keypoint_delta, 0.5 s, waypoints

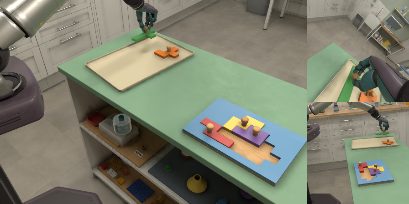R -58 581 1253, 0 100 0, 66 0 75, 14, tips 14 31 124, 25 60 126, 6 60 125, -10 41 58, -22 40 53. Base. Camera 676, -3 63 77, 100 4 0

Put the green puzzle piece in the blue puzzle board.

R502494497509500509491500488t502512497i498491497m500498499r500501498l500501499
